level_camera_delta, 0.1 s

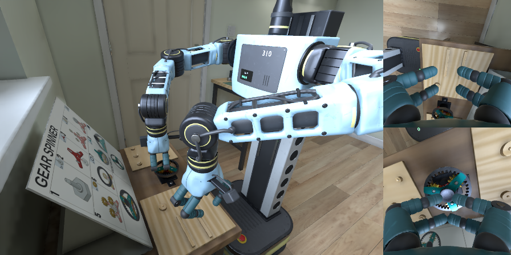R -94 402 487, 2 100 4, 20 4 -98, 14, tips 19 -15 110, 19 15 109, -19 8 105, -19 -8 105. L 38 362 297, 7 100 5, -81 8 -58, 29, tips 19 23 109, 19 -22 109, -19 -22 109, -19 23 109. Base. Camera 449, 1 46 89, 100 -3 0

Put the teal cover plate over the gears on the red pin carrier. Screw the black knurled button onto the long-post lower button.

R501501512500579501486t500506497i500492495m500500500r500500500 L500500500500500500500t500500500i500500500m500500500r500500500 B500500500
